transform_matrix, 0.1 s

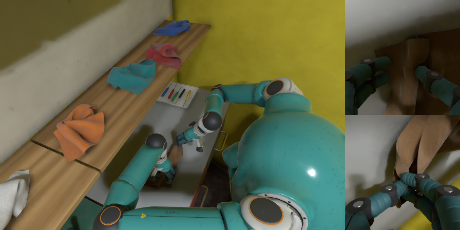R 393 -86 893, 56 1 -83, 58 70 41, 0, tips 0 -3 145, 12 6 147, -12 5 147. L 409 83 855, 1 0 -100, 100 0 1, 32, tips 0 26 145, 12 -23 147, -12 -24 147. Base. Camera 141 428 1659, 34 -61 -71, -91 -42 -7
right matrix: -0.586 0.583 0.563 0.393 0.710 0.704 0.010 -0.086 -0.391 0.405 -0.826 0.893; gripper: 0.000; thumb: 0.000 -0.003 0.145; index: 0.012 0.006 0.147; middle: -0.012 0.005 0.147
left matrix: -0.001 1.000 0.006 0.409 1.000 0.001 -0.004 0.083 -0.004 0.006 -1.000 0.855; gripper: 0.032; thumb: 0.000 0.026 0.145; index: 0.012 -0.023 0.147; middle: -0.012 -0.024 0.147
base: 0.000 0.000 0.000

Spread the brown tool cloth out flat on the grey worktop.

right matrix: -0.586 0.583 0.563 0.393 0.710 0.704 0.010 -0.086 -0.390 0.405 -0.827 0.893; thumb: 0.000 0.021 0.130; index: 0.012 -0.013 0.137; middle: -0.012 -0.016 0.136
left matrix: -0.002 0.999 0.055 0.407 1.000 0.002 -0.003 0.086 -0.003 0.055 -0.998 0.875; gripper: 0.030; thumb: 0.000 0.024 0.145; middle: -0.012 -0.023 0.147
